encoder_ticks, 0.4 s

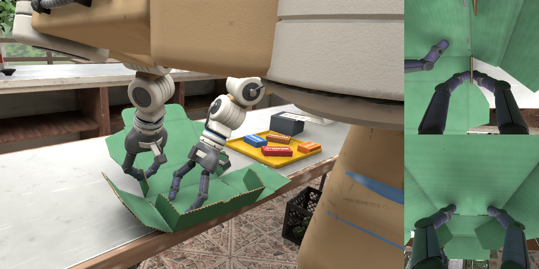R joints 84 -5 -114 58 -36 15 -14, 452 68 819, 5 51 -86, -100 10 0, 60, tips 0 -38 146, 0 38 146. L joints 92 11 -106 73 -61 -12 57, 534 121 869, 36 -8 -93, 10 99 -5, 0, tips 0 7 145, 0 -7 146. Torso joints 495. Base. Camera -18 402 1183, 73 -60 -32, -63 -78 4
3001,1994,751,2704,1637,2216,1891,60,0,-38,146,0,38,146,3094,2175,847,2882,1353,1912,2692,0,0,7,145,0,-7,146,495,0,0,2048

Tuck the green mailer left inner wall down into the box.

2988,1985,741,2692,1640,2207,1887,67,0,-41,146,0,43,148,3091,2198,850,2940,1364,1869,2715,1,0,-7,139,0,13,136,495,0,0,2048
